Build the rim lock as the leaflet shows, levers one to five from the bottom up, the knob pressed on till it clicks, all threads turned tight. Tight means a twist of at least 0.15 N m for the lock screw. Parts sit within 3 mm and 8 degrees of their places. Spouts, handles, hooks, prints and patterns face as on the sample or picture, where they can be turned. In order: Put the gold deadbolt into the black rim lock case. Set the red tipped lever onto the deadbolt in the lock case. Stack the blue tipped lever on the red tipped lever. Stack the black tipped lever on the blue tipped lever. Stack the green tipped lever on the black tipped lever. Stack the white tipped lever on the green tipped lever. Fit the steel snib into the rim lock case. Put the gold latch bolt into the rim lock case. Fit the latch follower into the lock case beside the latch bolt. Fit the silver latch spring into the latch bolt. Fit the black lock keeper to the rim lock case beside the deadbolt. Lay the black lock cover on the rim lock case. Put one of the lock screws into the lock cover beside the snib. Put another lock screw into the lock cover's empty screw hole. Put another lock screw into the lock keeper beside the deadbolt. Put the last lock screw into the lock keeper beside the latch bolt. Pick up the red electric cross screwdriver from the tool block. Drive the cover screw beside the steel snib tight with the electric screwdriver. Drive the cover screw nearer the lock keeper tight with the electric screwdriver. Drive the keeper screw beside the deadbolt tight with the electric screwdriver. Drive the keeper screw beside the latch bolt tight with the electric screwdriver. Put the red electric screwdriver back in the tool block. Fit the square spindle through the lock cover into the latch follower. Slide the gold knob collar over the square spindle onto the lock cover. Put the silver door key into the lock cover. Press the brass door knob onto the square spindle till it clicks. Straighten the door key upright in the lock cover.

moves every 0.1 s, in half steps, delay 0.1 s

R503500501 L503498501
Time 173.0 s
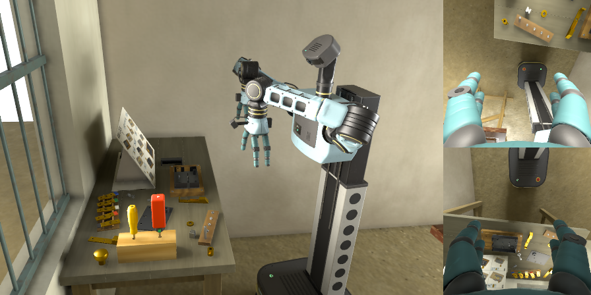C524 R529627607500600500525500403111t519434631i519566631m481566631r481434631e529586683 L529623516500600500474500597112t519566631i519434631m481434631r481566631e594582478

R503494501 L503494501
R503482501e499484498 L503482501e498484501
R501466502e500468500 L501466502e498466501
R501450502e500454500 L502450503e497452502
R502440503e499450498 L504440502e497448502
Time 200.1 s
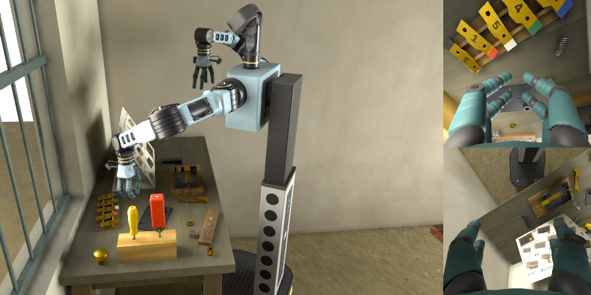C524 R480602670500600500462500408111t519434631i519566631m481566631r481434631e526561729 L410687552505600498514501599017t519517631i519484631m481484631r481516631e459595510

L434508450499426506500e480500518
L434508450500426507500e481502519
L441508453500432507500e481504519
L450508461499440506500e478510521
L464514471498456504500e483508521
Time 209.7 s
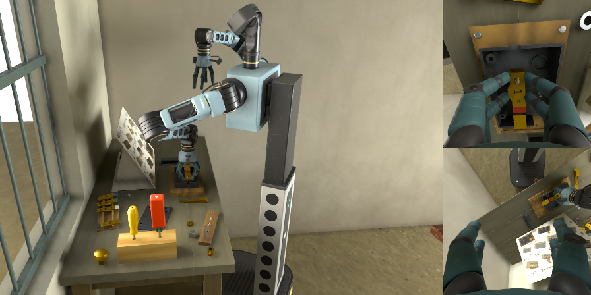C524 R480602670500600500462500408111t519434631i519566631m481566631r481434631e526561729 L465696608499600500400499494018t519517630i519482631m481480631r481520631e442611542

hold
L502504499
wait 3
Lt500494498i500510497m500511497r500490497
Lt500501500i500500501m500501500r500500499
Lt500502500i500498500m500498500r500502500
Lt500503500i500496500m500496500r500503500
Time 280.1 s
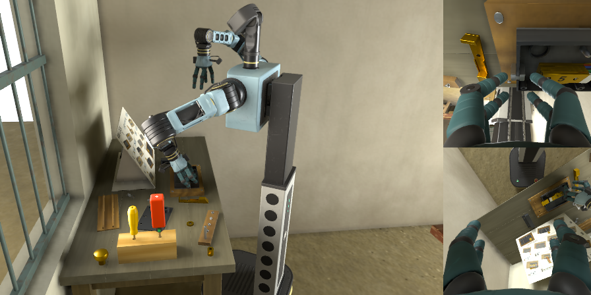C524 R480602670500600500462500408111t519434631i519566631m481566631r481434631e526561729 L469689593550586507487500599036t519530631i519478631m481478631r481524631e450605522

L480464506498526542500t500493500r500499500
L472480509499534553500t500493500e482478516
L470488510501536557500e483484518
L475494509503532553500t500498500
L481496508505526544500
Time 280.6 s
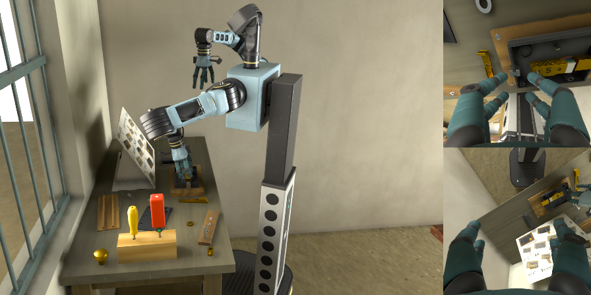C524 R480602670500600500462500408111t519434631i519566631m481566631r481434631e526561729 L463683594519598499509500600029t519523631i519478631m481478631r481522631e448601524

L486496504505518530500
L492496503503512519500
L496498501502506511500
hold
hold
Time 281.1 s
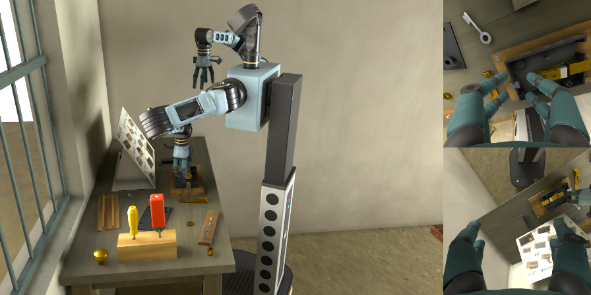C524 R480602670500600500462500408111t519434631i519566631m481566631r481434631e526561729 L460683595500600500520500598029t519523631i519478631m481478631r481522631e447601524

hold
B499500501
B493497511
B483493528
B474488544
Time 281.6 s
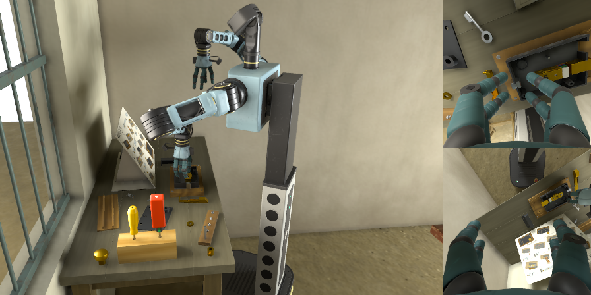C524 R480602668501600500465500406111t519434631i519566631m481566631r481434631e525561728 L463683592500600500516500599029t519523631i519478631m481478631r481522631e454601521

B471486550
B473487546
B481491532
B492496514
hold
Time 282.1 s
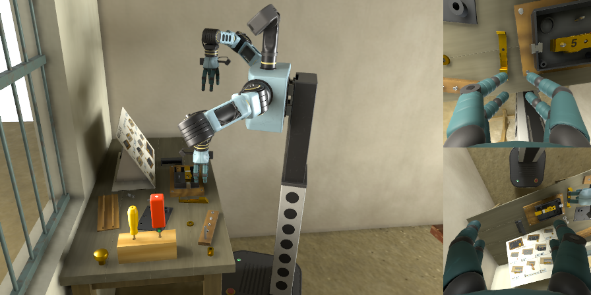C524 R489601660499600500478500402111t519434631i519566631m481566631r481434631e522561726 L482682582499600501503499600029t519522631i519478631m481478631r481522631e480601510

hold
hold
hold
hold
hold
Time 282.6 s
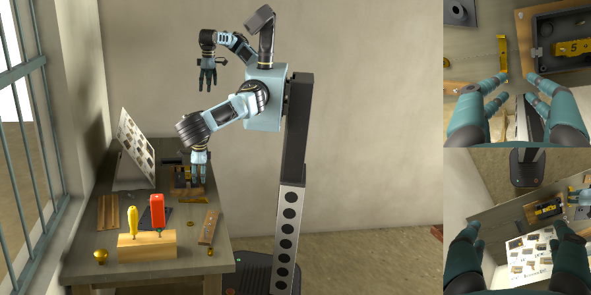C524 R487602660500600500478500402111t519434631i519566631m481566631r481434631e522561726 L480683582500600501503499600029t519522631i519478631m481478631r481522631e479601511

hold
hold
hold
hold
hold
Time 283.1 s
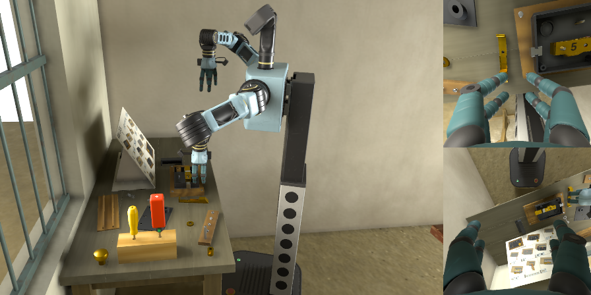C524 R486602660500600500478500402111t519434631i519566631m481566631r481434631e522561726 L479683582500600501503499600029t519522631i519478631m481478631r481522631e479601511

L507502496t500494500i500505500m500506500r500495500
L508508490
L512518478t500494500i500505500m500506500r500495500
L517526467t500496500i500505500m500504500r500495500
L523532461t500497499i500504499m500504499r500497499
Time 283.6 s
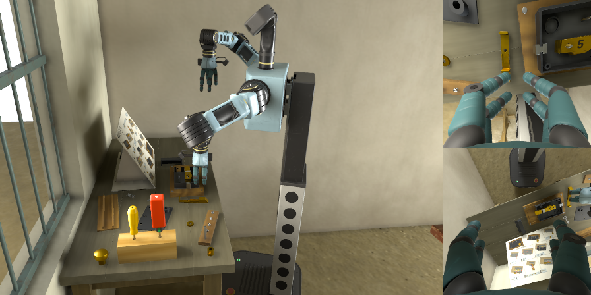C524 R486602660500600500478500402111t519434631i519566631m481566631r481434631e522561726 L481686579500600500503500600016t519515631i519483631m481484631r481517631e482602508

L523532461t500494498i500509497m500509497r500492497
L520526468t500499500i500501500m500501500r500498500
L512516478r500500501
L508508490t500502501
hold
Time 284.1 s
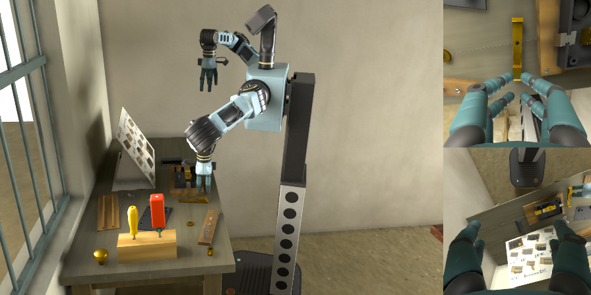C524 R486602660500600500478500402111t519434631i519566631m481566631r481434631e522561726 L485691573500600501503499600011t519513631i519486631m481487631r481514631e487602504

Lm500499500
hold
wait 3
L503508501
L503516501
L503532501498500501500
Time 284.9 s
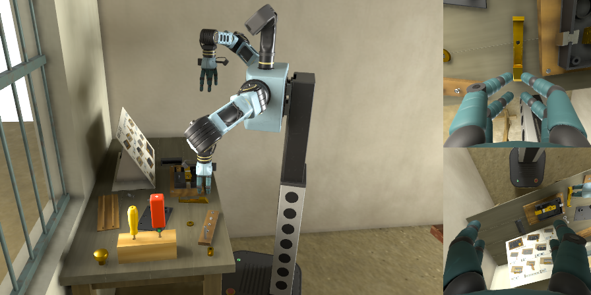C524 R486602660500600500478500402111t519434631i519566631m481566631r481434631e522561726 L485692573500600501503499600011t519514631i519486631m481486631r481514631e487603504

L503542501
L504540502
L503528501
L503516501500500500500
hold
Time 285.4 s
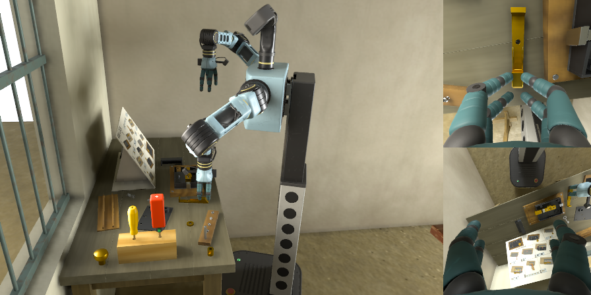C524 R486602660500600500478500402111t519434631i519566631m481566631r481434631e522561726 L485700573500600500503500600011t519513631i519486631m481486631r481514631e485606507

hold
Lt500496500m500505500r500495500
hold
Lt500496500r500495500
Lt500495500m500505500r500495500
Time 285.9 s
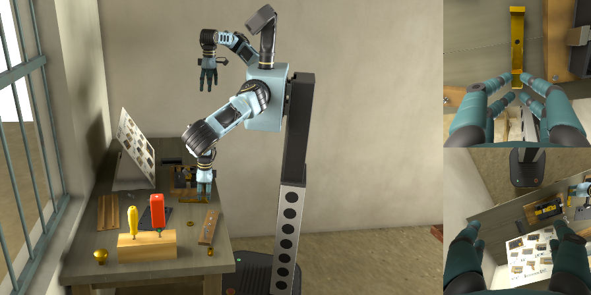C524 R486602660500600500478500402111t519434631i519566631m481566631r481434631e522561726 L485700573499600500503500600010t519511631i519485631m481491631r481510631e484606507

Lt500495500m500505500r500495500
Lt500494500r500496500
Lt500495498i500507498m500505498r500494498
Lt500487494i500520492m500518491r500482491
Lt500481489i500530484m500528482r500472482
